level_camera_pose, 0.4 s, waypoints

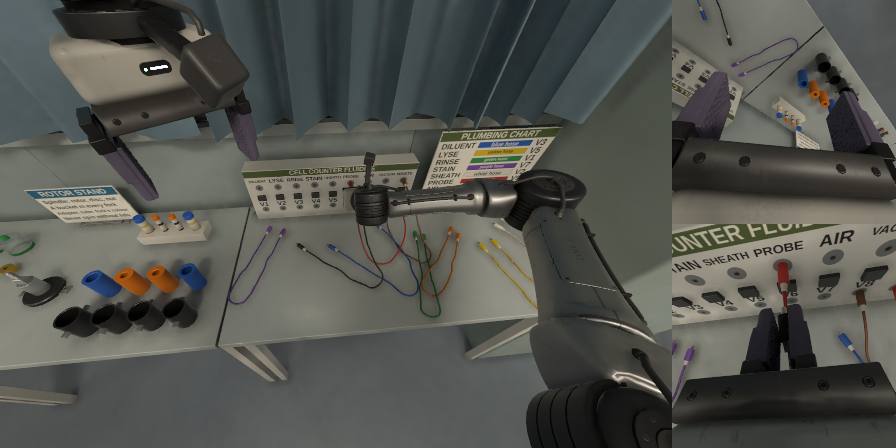R 59 426 513, -11 49 86, 99 0 12, 12. L -144 129 207, 0 100 0, -76 0 -65, 94. Base. Camera 606, 0 74 67, 100 0 0
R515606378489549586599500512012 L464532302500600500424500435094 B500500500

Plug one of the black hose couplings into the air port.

R528611390490549586599500512000
